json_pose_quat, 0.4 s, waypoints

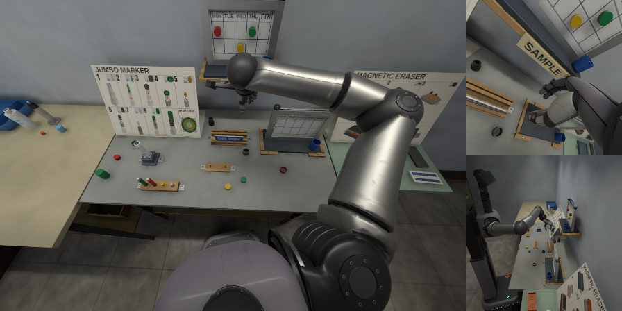R 527 -143 1039, 0 1 -100, 84 -54 0, 40, tips 12 13 105, 20 65 105, 5 66 105, -9 34 55. Base. Head -12 59. Camera 117 -16 1411, 50 -10 -86, -20 -98 0
{"arm": {"position": [0.527, -0.143, 1.039], "rotation": [0.003, -0.877, -0.480, -0.002], "gripper": 0.040, "thumb": [0.012, 0.013, 0.105], "index": [0.020, 0.065, 0.105], "middle": [0.005, 0.066, 0.105], "ring": [-0.009, 0.034, 0.055]}, "base": [0.000, 0.000, 0.000], "head": [-0.206, 1.028]}

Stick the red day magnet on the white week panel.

{"arm": {"position": [0.525, -0.145, 1.039], "rotation": [0.000, -0.880, -0.475, 0.001], "thumb": [0.013, 0.013, 0.105], "index": [0.019, 0.065, 0.105]}, "base": [0.011, 0.029, 0.056]}
